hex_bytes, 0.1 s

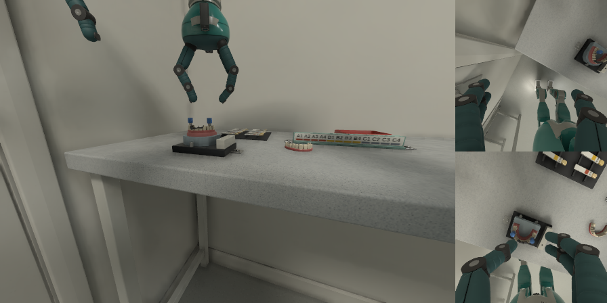R -41 -38 335, 0 100 0, 100 0 8, 44, tips 0 -31 146, 12 30 147, -12 30 147. L -267 -115 239, 0 100 0, 99 0 10, 126, tips 0 75 145, 12 -74 147, -12 -74 147. Base. Camera 78, 0 24 97, 100 0 0

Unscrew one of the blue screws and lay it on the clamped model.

7D380F87E8008008B3D5380081E8018007F18018007F1801800800800800800800000800800800800800800800800800800800800
